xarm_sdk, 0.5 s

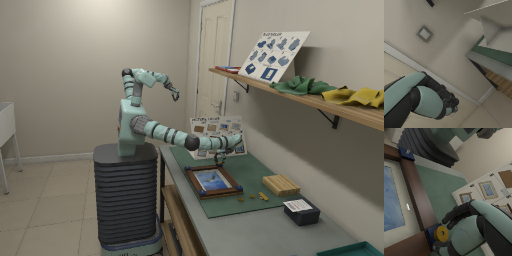R 550 -310 897, 0 2 -100, -47 88 1, 32, tips 12 17 104, 20 62 106, 5 62 105. L 411 363 1155, 1 0 -100, -100 3 -1, 0, tips 12 -36 104, 20 -41 105, 6 -43 105. Base. Camera -103 -1666 1635, 30 90 -33, 95 -30 5
right.set_servo_cartesian([549.8, -310.2, 897.1, 179.3, 0.5, -152.0])
right.set_gripper_position(341)
right.move_thumb(12.4, 17.2, 104.0)
right.move_index(20.1, 62.4, 105.7)
right.move_middle(5.4, 61.9, 104.7)
left.set_servo_cartesian([411.1, 362.6, 1155.0, -179.6, -0.1, -91.8])
left.set_gripper_position(0)
left.move_thumb(11.7, -36.0, 103.9)
left.move_index(19.9, -41.5, 105.4)
left.move_middle(5.5, -43.4, 104.8)
base.move(0.0, 0.0, 0.0)

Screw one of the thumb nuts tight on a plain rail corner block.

right.set_servo_cartesian([548.8, -311.2, 896.1, 180.3, 0.1, -149.8])
right.set_gripper_position(342)
right.move_thumb(12.5, 17.0, 104.0)
right.move_index(20.0, 62.3, 105.7)
right.move_middle(5.4, 61.3, 104.7)
left.set_servo_cartesian([410.5, 361.9, 1155.3, -179.6, -0.1, -91.8])
left.move_thumb(12.1, -38.6, 102.9)
left.move_index(19.4, -39.8, 105.1)
left.move_middle(5.6, -41.4, 104.2)
base.move(0.1, 0.0, 0.0)
